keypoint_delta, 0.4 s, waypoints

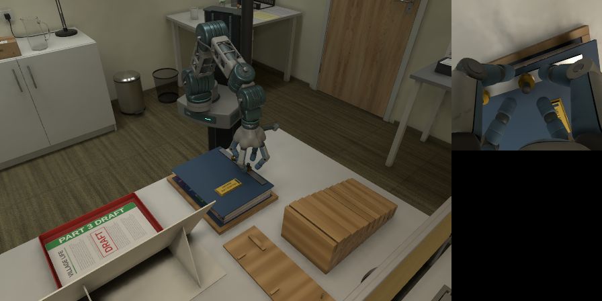R 77 741 934, 0 100 0, -47 0 -88, 50, tips 0 -35 157, 34 0 157, 0 34 158, -35 0 157. Base. Camera 1597, 0 59 81, 100 1 0

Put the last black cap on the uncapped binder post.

R475449507502499504498499496t500500500i500500500m500500500r500500500 B500500500
